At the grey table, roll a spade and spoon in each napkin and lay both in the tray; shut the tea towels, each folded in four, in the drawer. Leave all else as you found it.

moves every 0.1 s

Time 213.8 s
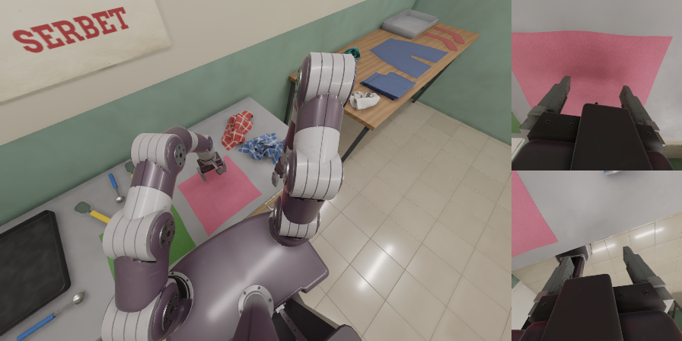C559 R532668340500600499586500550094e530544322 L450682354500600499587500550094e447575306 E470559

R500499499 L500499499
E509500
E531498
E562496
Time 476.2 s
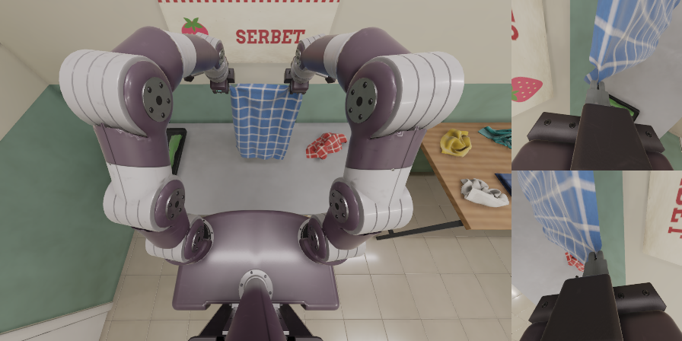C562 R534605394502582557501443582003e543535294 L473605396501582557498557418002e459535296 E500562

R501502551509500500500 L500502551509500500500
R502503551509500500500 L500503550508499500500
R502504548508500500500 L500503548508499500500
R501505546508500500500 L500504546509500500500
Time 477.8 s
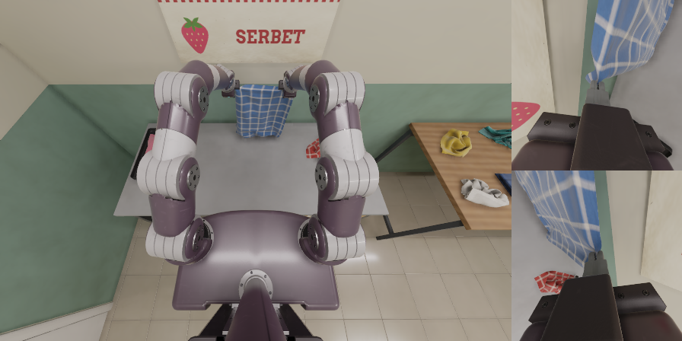C562 R535634425501572569501431572003e541559324 L473634426501572569499569428002e462560325 E500562

R500540470492500500500 L500540470492499500500
R500536472492500500500 L500537471492499500500
R500535471492501500500 L500536471492500500500
R500535470492500500500 L499535470492500501500
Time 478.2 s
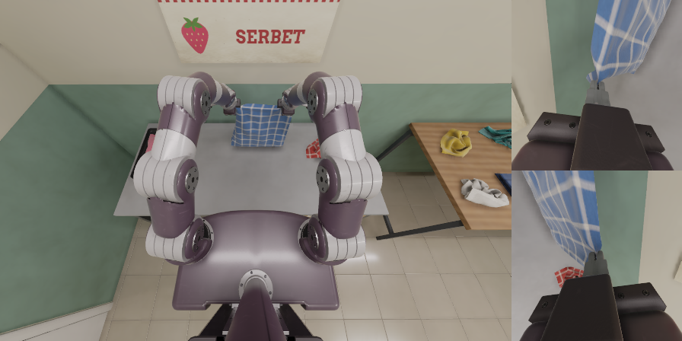C562 R535651413501580560501440580003e540561324 L473651414501580560499560420002e463561324 E500562

R500535468492500500500 L499535468492500501500
R500535468492500500500 L499534468492500500500
R499533468492500500500 L499533468492500500500
R499533467492500500500 L500533467492500500500
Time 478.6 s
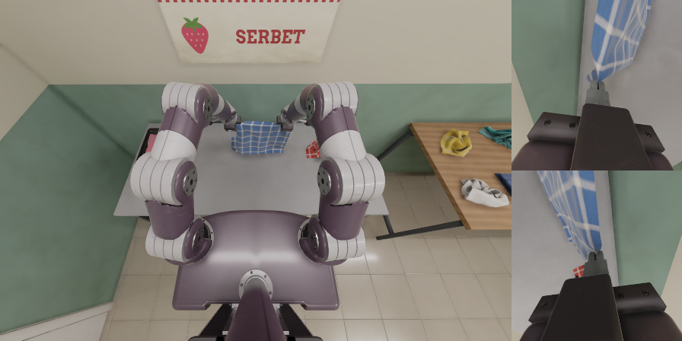C562 R535666400500586550501450586003e540564323 L473666401501586550499550414002e463565324 E500562

R500532468492500500500 L500532468492500500500
R500531468492500500500 L500532468491500500500
R499531468492500499500 L500531468492500500500
R499530469492500499500 L499530468493500501500
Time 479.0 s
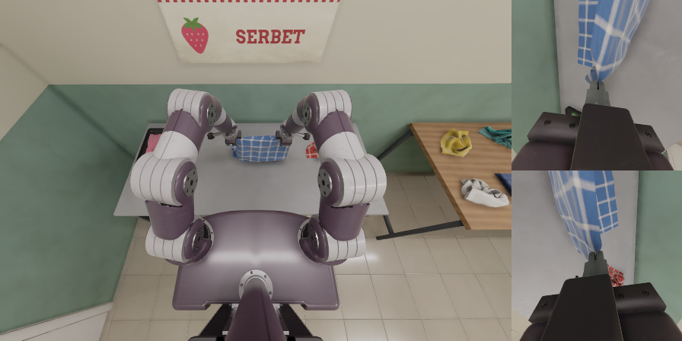C562 R534680386500592540501460592003e539569323 L472680387501592540499540408002e464569324 E500562

R500530468493500500500 L499529469493500501500
R500529469493500500500 L500528469493500500500
R500528470493500500500 L500528469493500500500
R500528469493500500500 L499528469493500500500
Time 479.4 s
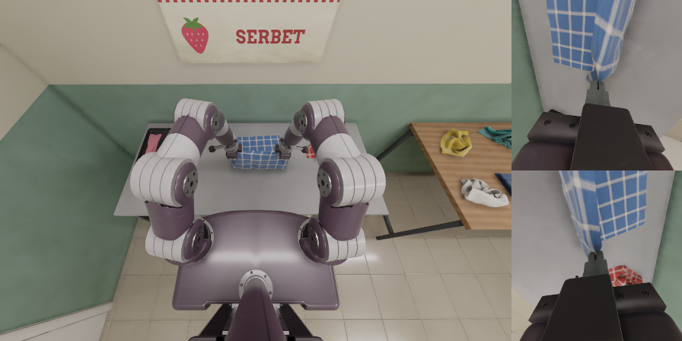C562 R534693374500595530501470595003e539575324 L472693374500595530499530405002e465575324 E500562

R499526469493500500500 L499527469493500500500
R499525469493500500500 L500525469493500500500
R500524469493501500500 L500524469493500500500
R500522470493500500500 L500522469493500500500
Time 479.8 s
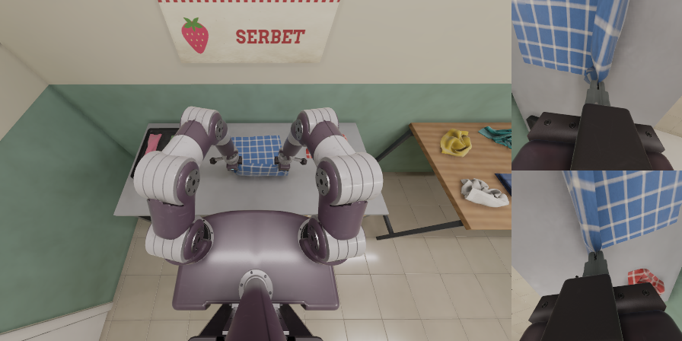C562 R534704361500598520502480598003e538582324 L472704361500598520499520402002e466582325 E500562

R500521469493500500500 L499521469493500500500
R499520469494500500500 L499520469494500500500
R499519469494500500500 L500519469494500500500
R500518469495500500500 L500518469494500500500
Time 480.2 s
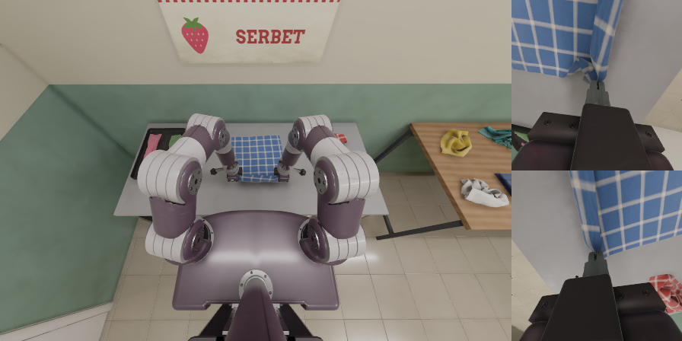C562 R534713348500599511501489599003e537588324 L472713348500599510499510401002e467587325 E500562

R500517469495500500500 L499517470494500500500
R500515470494500500500 L499516470495500500500
R500514472494500500500 L499514471494500500500
R500513473494500500500 L500513473494500500500
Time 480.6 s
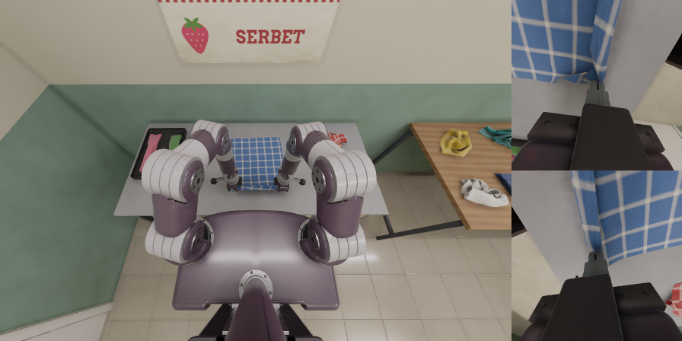C562 R534720335500600502501498600003e536593323 L472720336500600502499502400002e469593324 E500562

R500512473 L500512473
R500510475 L499510475
R500507478 L499507477
R500505482 L500505482
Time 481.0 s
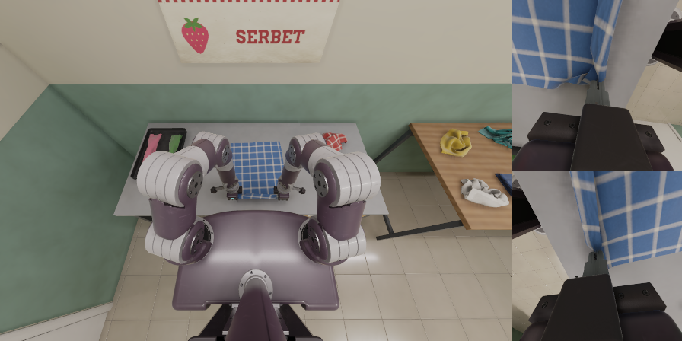C562 R534724326500600501501499600003e536597317 L472724326500600500499500400002e469597318 E500562

R500503490 L500503490
hold
hold
hold
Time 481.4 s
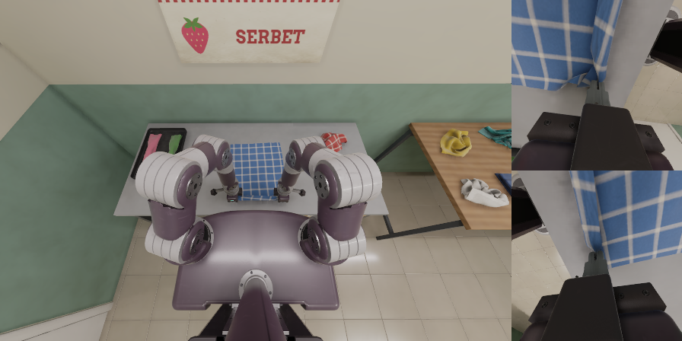C562 R534725324500600500501500600003e536598315 L472725325500600500499500400002e469598316 E500562

hold
R498503494 L497503495
R495507491 L496507491
R495507490 L495507490
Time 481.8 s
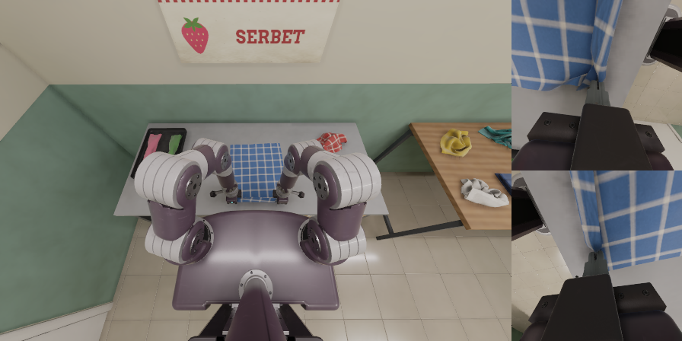C562 R532727322500600500501500600003e535600313 L471727323500600500499500400002e468600314 E500562

R496505491500500500512 L495505491500500500513
R498503493 L497503493
R499500495500500500515 L498500496500500500515
R500497497 L499497497
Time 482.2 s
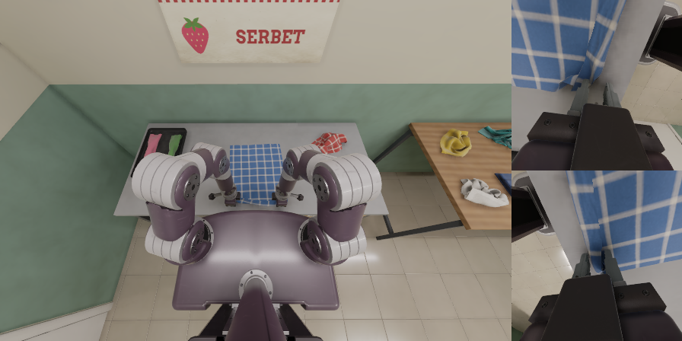C562 R532728320500600500501500600030e534602310 L469728320500600500499500400030e467601312 E500562

R500496498500500501515 L499496497500500500515
R500493498 L500493498
R500490498500500500515 L500490499500500500515
R500486499 L500486499
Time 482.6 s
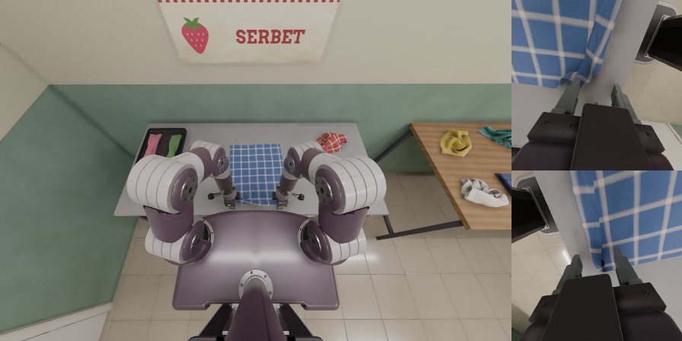C562 R532725319500600500501500600060e534599310 L469725320500600500499500400060e466599311 E500562

R500481500500500500495 L500481500500500500495
R501472505 L499472505
R502464509500500500490 L498464510500500500495
R503461513 L497461513
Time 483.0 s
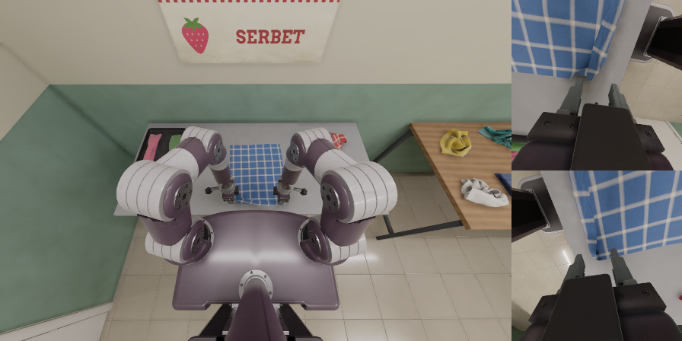C562 R532711323499600501502499600050e535587312 L469711323500600500499500400050e466587314 E500562

R503463513 L497463513
R502478508 L498478508
R501493502 L499493502
R500499499
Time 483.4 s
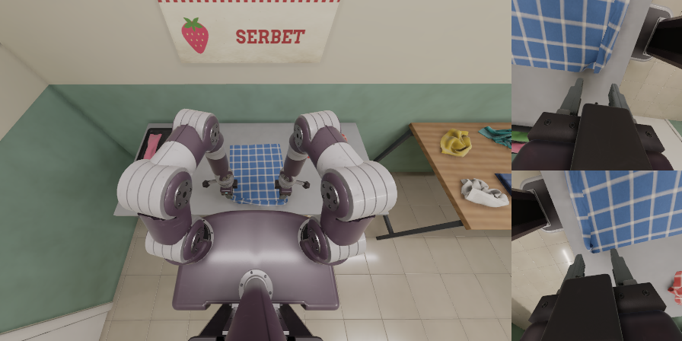C562 R533704325499600500501500600050e535577316 L468704326500600500499500400050e465577317 E500562

L500499498
R500501499500500499484 L501501500500500500484
R499510503 L506510506
R498520508500500500469 L513520513500500500472
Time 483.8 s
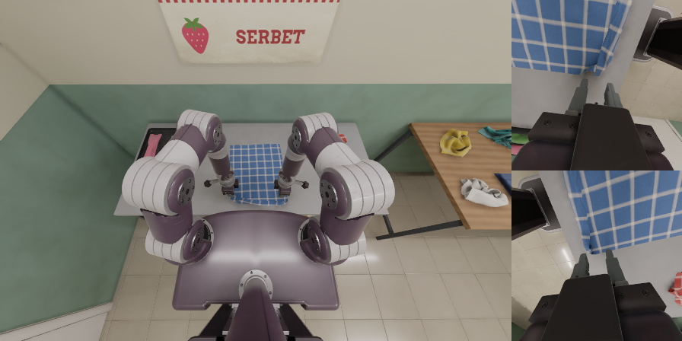C562 R533707327500600500501500600020e535579317 L470707329500600500499500400020e467579320 E500562

R498529511 L518528518
R498533513500500500483 L519533519500500500483
R499532510 L516533516
R499528506 L511528511501500500500
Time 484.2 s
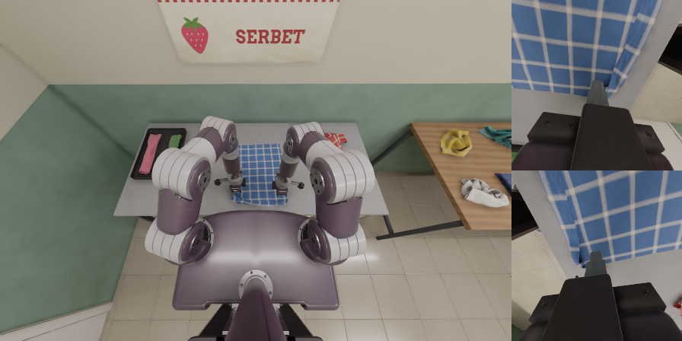C562 R532721331500600499501501600000e533593322 L477721335500600499499499400000e473592327 E500562

R499523501 L506523504
R499518498 L502518499
R499513496 L500514496
R500509494 L500510494
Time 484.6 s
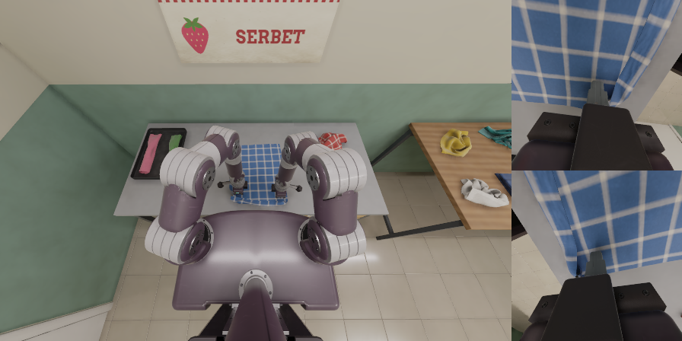C562 R532729331500600500501500600000e534602322 L478729335500600500499500400000e475602327 E500562

R500504492 L499505491
R501501489 L497501488
R502499486 L495499484
R503499484 L494499481
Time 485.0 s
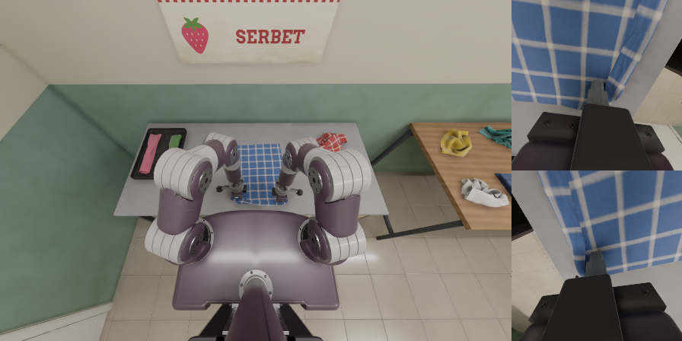C562 R532730326500600500501500600000e534603317 L476730330500600500499500400000e474603322 E500562

R503499483 L493499480
R504500482 L492500480
R503500484 L493500482
R502499487 L495499485
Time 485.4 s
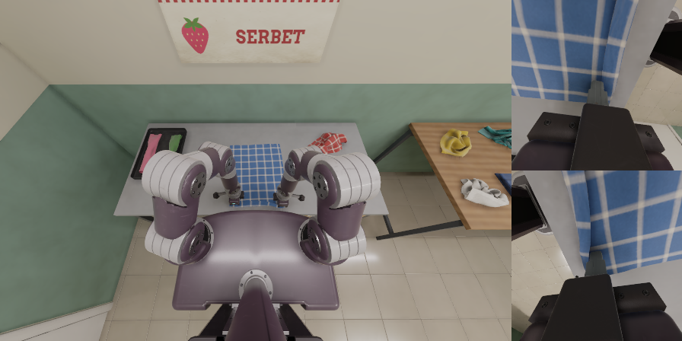C562 R534730319500600500501500600000e536603311 L473730322500600500499500400000e470603314 E500562

R502499488500500501500 L496499487
R502500488 L496500487
R503500487e498499504 L496500486
R503499486e497498504 L496499484
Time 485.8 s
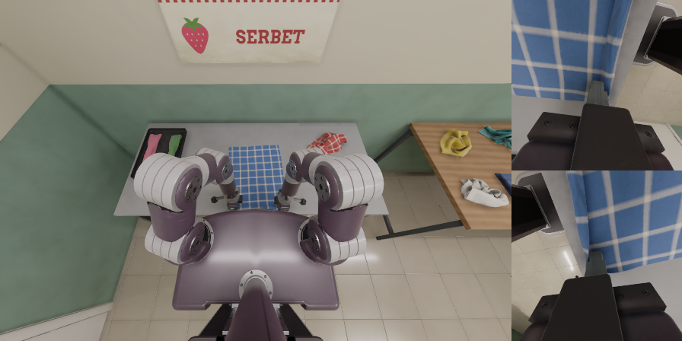C562 R534730314499600500502500600000e536603309 L472730316500600500499500400000e469603309 E500562

R505499485 L495499484
R503499487500500499500 L494500485
R502498488e497499505 L494499486e502498505
R501490493e497491511 L496490492e504489509
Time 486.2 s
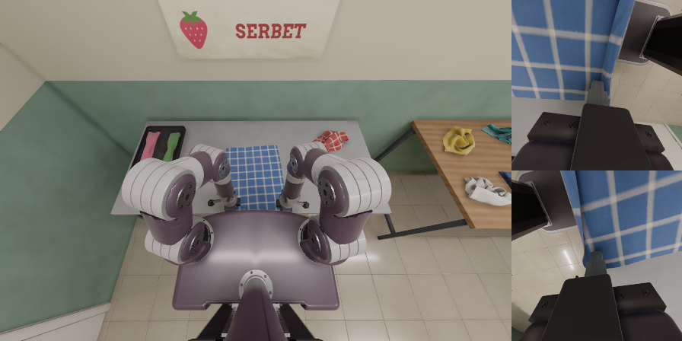C562 R536724309500600500502500600000e536598310 L470725311501600499499499400000e468598308 E500562

R500482500e498483509 L495481498e503481509
R500477503 L497476500
R500475503 L499475501
R500482501 L500482500
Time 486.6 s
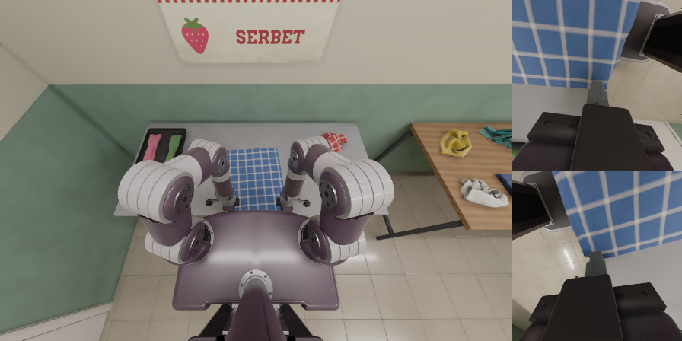C562 R536720310500600500502500600000e536593311 L469720311500600500499500400000e468593308 E500562

L500492499
hold
hold
hold
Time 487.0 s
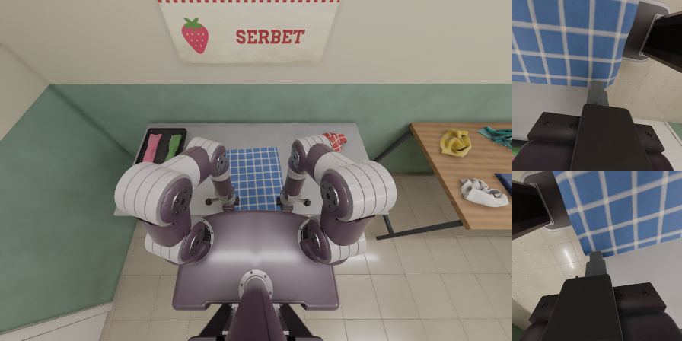C562 R536719310500600500502500600000e536592311 L469719311500600500499500400000e468591308 E500562

hold
hold
R500499499
hold
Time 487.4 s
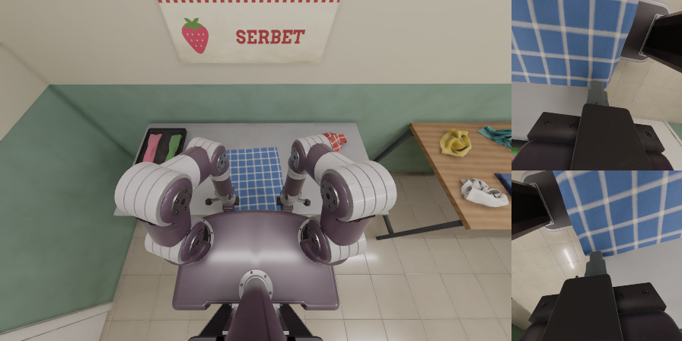C562 R536719311500600500502500600000e536592311 L469719311500600500499500400000e468591309 E500562

hold
hold
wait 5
B506502500
B519505500
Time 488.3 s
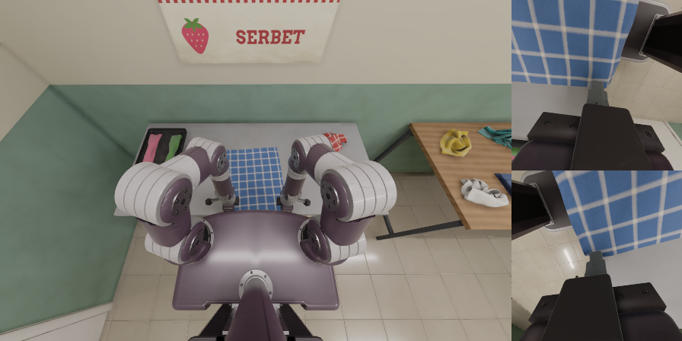C562 R536719311500600500502500600000e536592312 L469719312500600500499500400000e468592309 E500562

B533509499
B540511499
B537510499
B524506500
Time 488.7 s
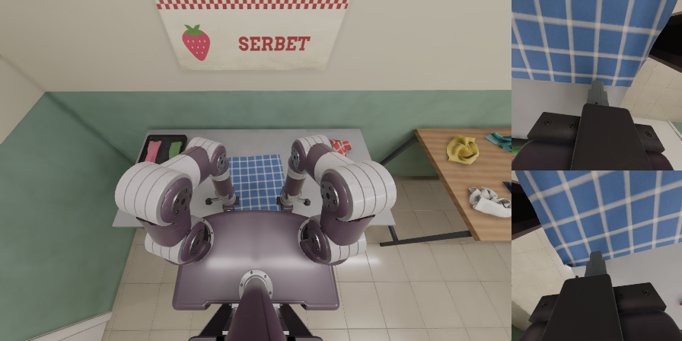C563 R536719310500600500502500600000e536592309 L469719311500600500499500400000e468592307 E500562

hold
hold
hold
hold
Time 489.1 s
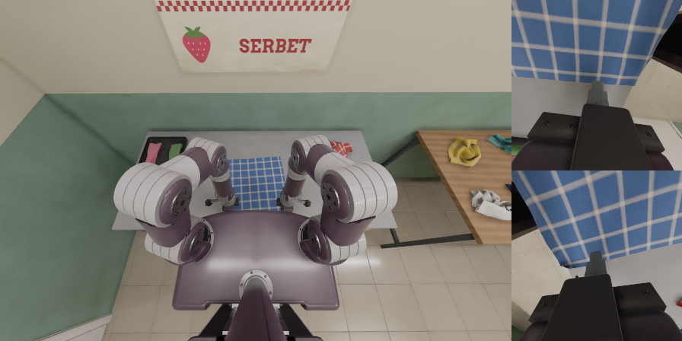C562 R536718311500600500502500600000e535592312 L469718311500600501499500400000e468591310 E500562

hold
hold
hold
hold
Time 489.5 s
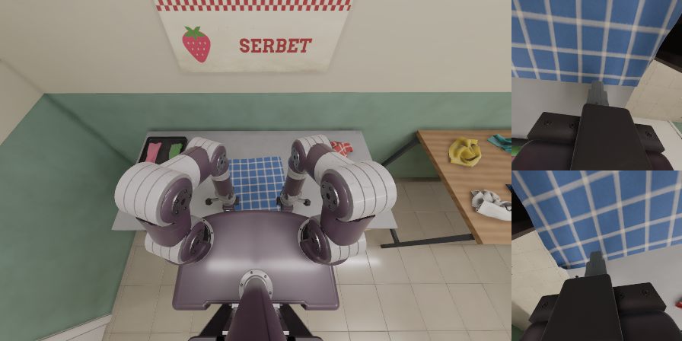C562 R536719310500600500502500600000e536592310 L469719311500600500499500400000e468592307 E500562

hold
R501496510500499500510 L500496510500500500510
R502494525500499500518e504495515 L499494524500499500518e497495515
R503493538500499500500e505494520 L499493534e497494522
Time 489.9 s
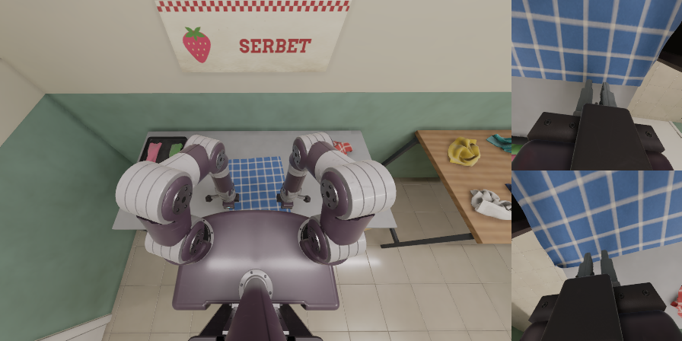C562 R536718316500600500501500600018e537591314 L469718317500600500500500400018e467591312 E500562

R503493545500499500509e506495519 L499493541500499500509
R503492548e506496517 L499492545500499500500
R502491549501499500509e506499512 L498491547501499500509e494498519
R502492549501498500500 L498493546501499500500
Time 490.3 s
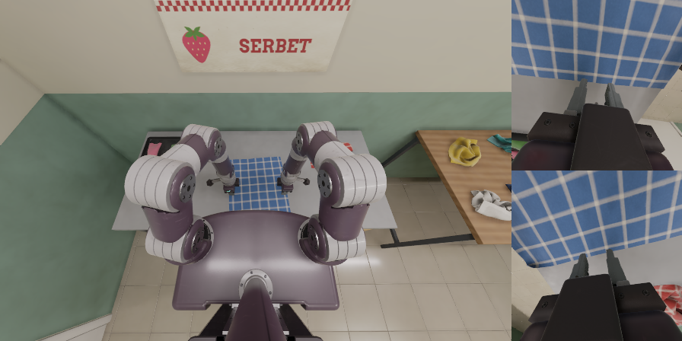C562 R537714336500600500499500600036e540589321 L468714336500600500501500400036e465589319 E500562

R502495547 L498496543
R500499544500499500500 L497499542500498500500
R499501544 L496501542
R498504544501499500500 L496504541
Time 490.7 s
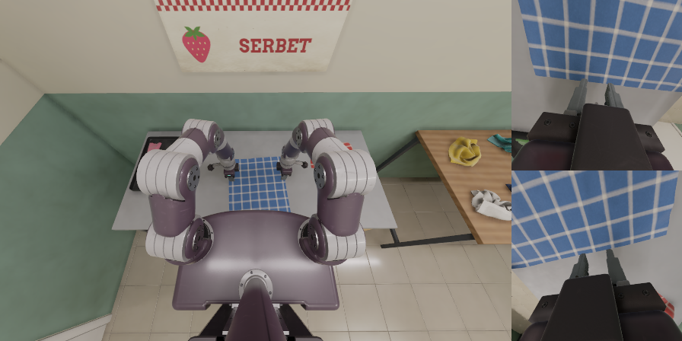C562 R538714357500600499497501600036e541594327 L467714355500600499503499400036e462593326 E500562

R497507543501498500500 L495507540501499501500
R497509543 L494509541
R496510542501499500500 L495510539501499500500
R496510538 L495510535501499500500
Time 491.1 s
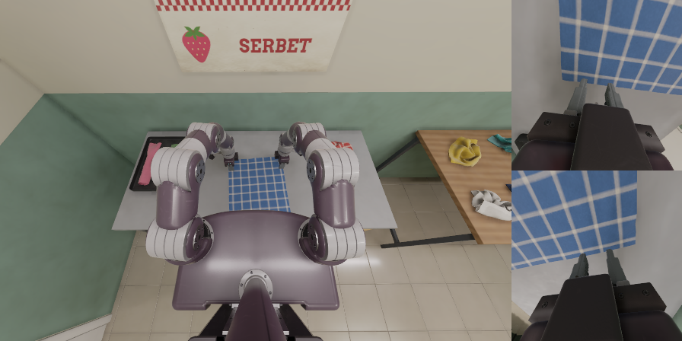C562 R537718376500600499495501600036e541606333 L465718373500600499504499400036e460604332 E500562

R496510534501499500500 L495510531501498500500
R496509527 L496508525
R496507519501499500500 L497506517501499500500
R498503509 L498503509
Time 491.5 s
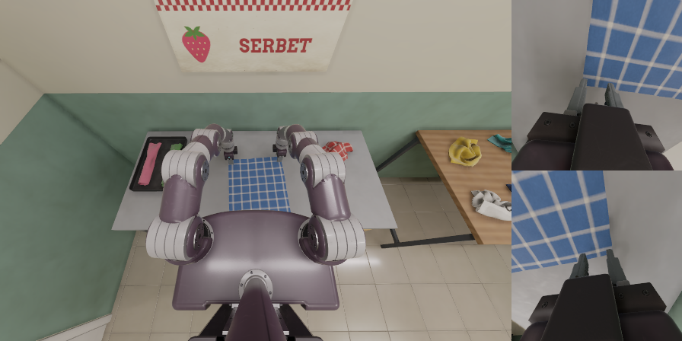C562 R535722389500600499494501600036e540619336 L463722384500600499506499400036e459615336 E500562

hold
R500499499
hold
hold
